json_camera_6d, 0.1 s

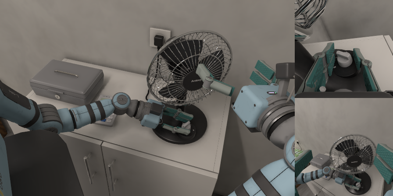R 162 -59 533, -27 -60 75, 94 -1 33, 120. L 128 90 914, 94 31 14, -19 81 -55, 40. Camera 743, 1 -74 -68
{"right": {"position": [0.162, -0.059, 0.533], "rotation": [0.184, -0.802, -0.569, 0.945, -0.015, 0.327], "gripper": 0.120}, "left": {"position": [0.128, 0.090, 0.914], "rotation": [0.281, -0.495, -0.822, -0.186, 0.812, -0.553], "gripper": 0.040}}

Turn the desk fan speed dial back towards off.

{"right": {"position": [0.161, -0.059, 0.533], "rotation": [0.184, -0.801, -0.569, 0.945, -0.015, 0.327], "gripper": 0.120}, "left": {"position": [0.128, 0.091, 0.913], "rotation": [0.279, -0.494, -0.823, -0.195, 0.810, -0.552], "gripper": 0.040}}
